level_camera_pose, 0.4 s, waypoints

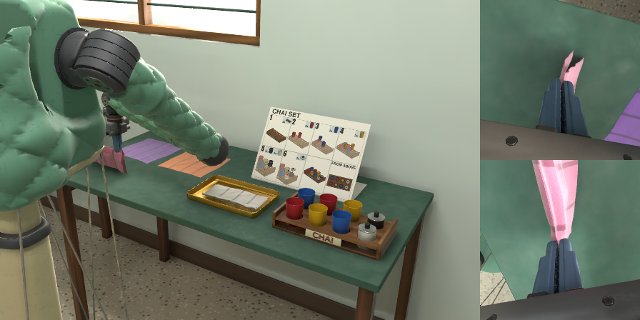R -486 730 1848, 0 100 0, 52 0 86, 2. L -643 729 1944, 0 100 0, 52 0 85, 2. Base. Camera 1626, 0 39 92, 100 -1 0
R378682712500600500552500586002 L339682736500600500552500585002 B500500500

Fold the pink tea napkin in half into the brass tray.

R379673712500600500552500586000 L339673736500600500552500585005
